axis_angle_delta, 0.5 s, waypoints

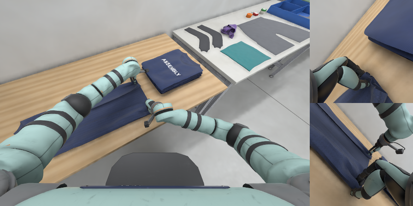R 416 30 816, 12 6 -99, 88 45 13, 15, tips 11 12 104, 18 38 104, 3 41 105. L 626 137 814, -9 -5 -99, -89 -45 11, 4, tips 12 -25 106, 18 -42 105, 3 -41 106. Base. Head 0 53. Camera 118 0 1375, 52 0 -85, 0 -100 0

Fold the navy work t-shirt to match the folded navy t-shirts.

right position: 0.0 0.0 -0.4; rotation: 0.86 -0.47 -0.21 0.4; gripper: 0.0; thumb: 0.4 4.0 -1.2; index: -0.3 -1.9 -1.1; middle: 0.2 -1.2 -0.6
left position: 0.0 0.0 -0.1; rotation: -0.56 0.81 -0.20 0.2; gripper: 0.0; thumb: 0.5 -3.7 -1.7; index: -0.3 2.1 -1.1; middle: 0.2 1.2 -0.7
base: 0.0 0.0 0.0
